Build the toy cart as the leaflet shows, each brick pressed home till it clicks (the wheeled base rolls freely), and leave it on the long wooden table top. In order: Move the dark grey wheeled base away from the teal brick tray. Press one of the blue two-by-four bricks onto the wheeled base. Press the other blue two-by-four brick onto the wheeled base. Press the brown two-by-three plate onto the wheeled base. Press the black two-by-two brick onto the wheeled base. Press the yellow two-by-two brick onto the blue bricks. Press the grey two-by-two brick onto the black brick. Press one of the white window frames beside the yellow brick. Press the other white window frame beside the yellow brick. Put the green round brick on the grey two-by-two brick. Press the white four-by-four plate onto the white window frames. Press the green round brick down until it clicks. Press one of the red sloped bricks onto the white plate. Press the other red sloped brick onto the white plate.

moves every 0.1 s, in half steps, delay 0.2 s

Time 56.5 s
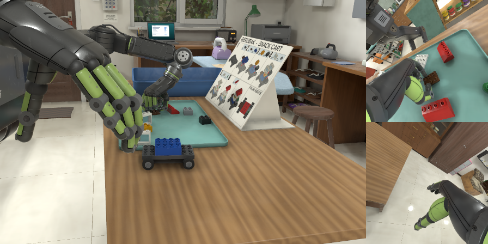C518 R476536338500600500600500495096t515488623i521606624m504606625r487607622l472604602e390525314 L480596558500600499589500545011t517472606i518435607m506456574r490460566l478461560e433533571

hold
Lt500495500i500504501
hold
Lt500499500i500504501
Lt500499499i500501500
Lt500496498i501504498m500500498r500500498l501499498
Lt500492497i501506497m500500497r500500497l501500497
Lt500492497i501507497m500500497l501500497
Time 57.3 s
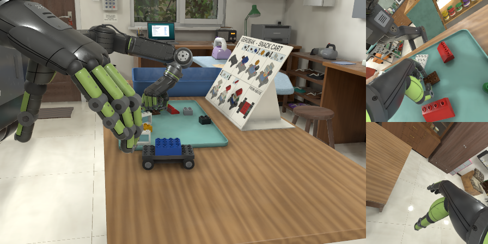C518 R475536338500600500600500495096t515488623i521606624m504606625r487607622l472604602e390525314 L480596558500600499589500545009t518471607i518437608m506456574r490460566l478461560e433533571

Li501507498m500500497r500500497l501500497
Lt501493497m500500497r500500497
Lm500500497l500500498
Lm500500497r500500497l500500498
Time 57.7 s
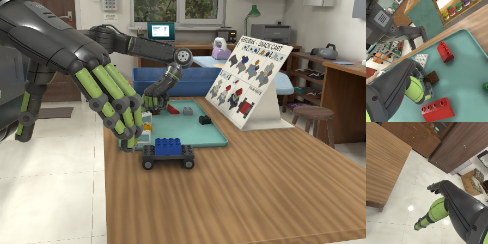C518 R475536338500600500600500495096t515488623i521606624m504606625r487607622l472604602e390525314 L481596558500600500589500545007t518469606i518437607m506456571r490460563l479461557e433533571

L500500500
L500496500m500500497r500499497l500499498
L498484500
L498464500t501494497i501506497m500500497r500499498l500499498e493482505
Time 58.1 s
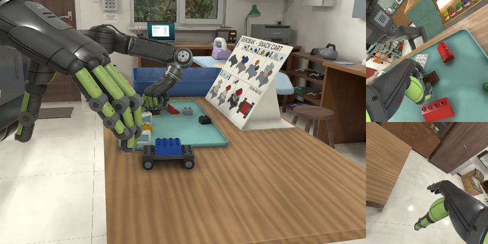C518 R475536338500600500600500495096t515488623i521606624m504606625r487607622l472604602e390525314 L481596558500600500589500545007t518469606i518438607m506456567r490460559l479461554e433533571

L500442488500492498500t500496498i500503498m500499498r500499498
L501428464500480500500t500497499r499499499l500499499
L501430433500468500500m500499500r499499500l500499500
L502446405500462500500m500500501
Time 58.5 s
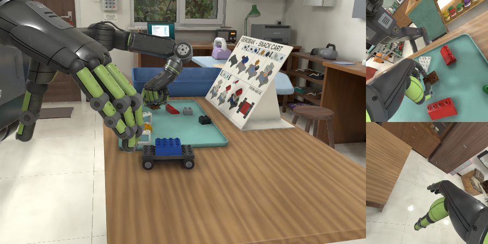C518 R476536338500600500600500495096t515488623i521606624m504606625r487607622l472604602e390525314 L481589557501600500588500548007t518469606i518438608m506456564r490459557l478459552e432530572

L503464389500460500500t500496498i501504498e502490498
L504476381498458502500t500495498i501505498m500500499r500499500e505490497
L505486379498458502500r500499499l500500499e514494492
L505492379498458500500t501494497i501506497e516498491
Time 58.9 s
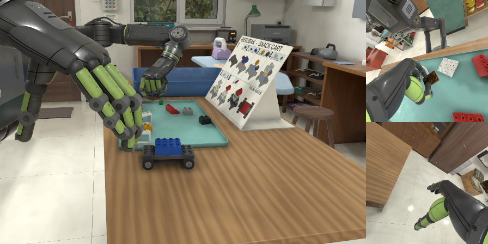C518 R476536338500600500600500495096t515488623i521606624m504606625r487607622l472604602e390525314 L481577538501600501572499569008t518469607i518437607m506455564r490458557l478458552e431527572

L503494376498458500500t501493497i501507497e518498489
L503494376498458500500e523496486
L505496377496458499500t500492497i501508497e528490481
L505498377496458499500
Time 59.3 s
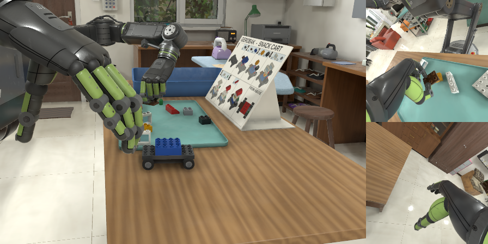C518 R476536338500600500600500495096t515488623i521606624m504606625r487607622l472604602e390525314 L482575511500600501547499588008t518469607i518438607m506455563r490457556l478458551e435526570

L504500381498460498500
L504500385498462498500
L504506395498464500500e545478458
L503510407498468500500
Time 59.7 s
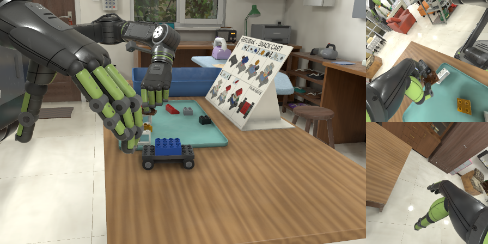C518 R476536338500600500600500495096t515488623i521606624m504606625r487607622l472604602e390525314 L483574484500600501518499598008t518469607i518438608m506455563r490457556l478458551e443524564

L502512423498476498500
L502514437498488498500
L501516451
L500516467498498500500t501493497i501507497
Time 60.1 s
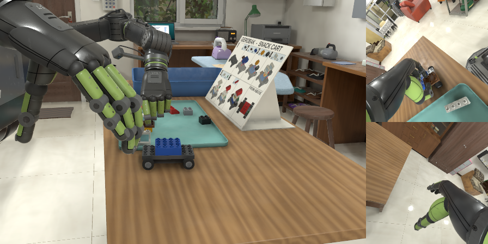C518 R476536338500600500600500495096t515488623i521606624m504606625r487607622l472604602e390525314 L484576464499600501494499600008t518469607i518438608m506455563r490457556l478458551e452520554

L499512482t501495498i501504498
Lt501496498m500500501l501500501
L498500502498500498500t500496498r500500501
Lm500500502
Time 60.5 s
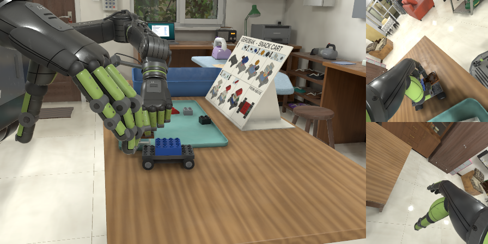C518 R476536338500600500600500495096t515488623i521606624m504606625r487607622l472604602e390525314 L484580455500600501492499600008t518469607i518438608m506455563r490457556l478458551e457520548

hold
hold
hold
hold
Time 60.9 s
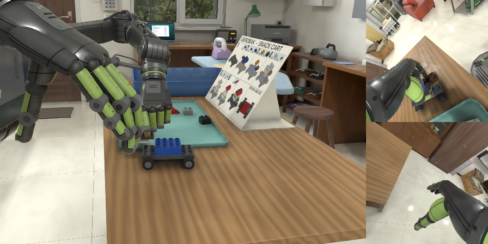C518 R476536338500600500600500495096t515488623i521606624m504606625r487607622l472604602e390525314 L484580455500600500492500600008t518469607i518438608m506455565r490457557l478458552e457521549

L497498504
hold
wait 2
L499512504500504500500
L499526506500508500500
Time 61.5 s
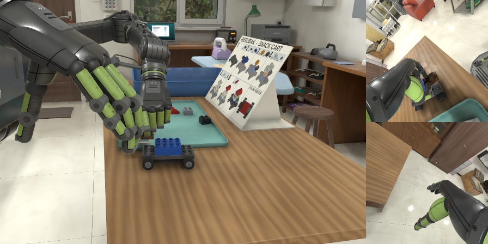C518 R476536338500600500600500495096t515488623i521606624m504606625r487607622l472604602e390525314 L484580455500600500492500600008t518469607i518438608m506455565r490457557l478458552e457521549

L499528506e502510498
L500522502
L498510500
hold
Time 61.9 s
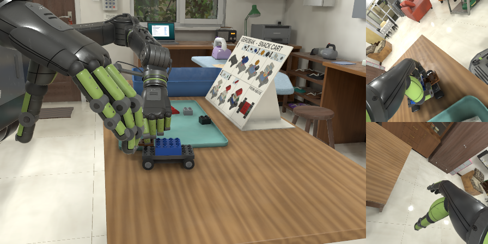C518 R476536338500600500600500495096t515488623i521606624m504606625r487607622l472604602e390525314 L484585456500600500496500600008t518469607i518438608m506455565r490457557l478458552e457523549

L497498504
hold
hold
hold
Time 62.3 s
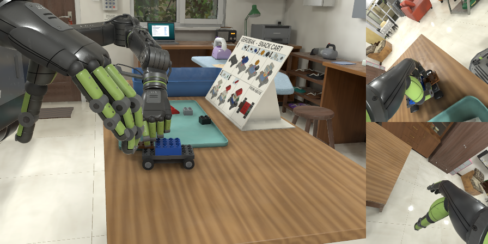C518 R476536338500600500600500495096t515488623i521606624m504606625r487607622l472604602e390525314 L484586456500600500496500600008t518469607i518438608m506455565r490457557l478458552e458523549

L502504500
L504508501498500500500
L502506502
L500502502
L500502502
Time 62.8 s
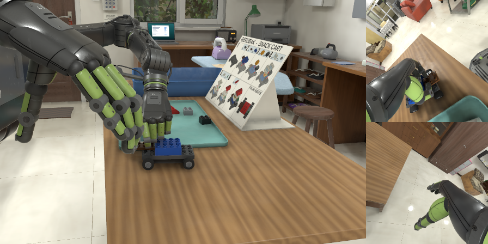C518 R476536338500600500600500495096t515488623i521606624m504606625r487607622l472604602e390525314 L485587456500600500496500600008t518469607i518438608m506455565r490457557l478458552e458524548

L498502502
L498502502
hold
hold
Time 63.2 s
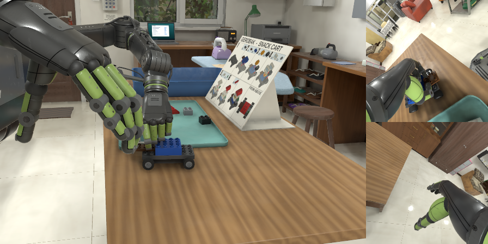C518 R476536338500600500600500495096t515488623i521606624m504606625r487607622l472604602e390525314 L485588456501600499496501600008t518469607i518438608m506455565r490457557l478458552e458525549

Lt501495498i501505498m500500499
Lt501494497i501506497r500500499
Lt501493497i501507497m500500498l500500499
Lt500492497
Li501508496
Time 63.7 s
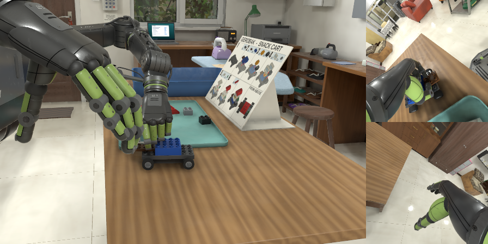C518 R476536338500600500600500495096t515488623i521606624m504606625r487607622l472604602e390525314 L485588456501600499496501600008t518469607i518438608m506455564r490457557l478458552e458525549

L500500502
L500498502
L500496502
L498494502t501494497i501505497
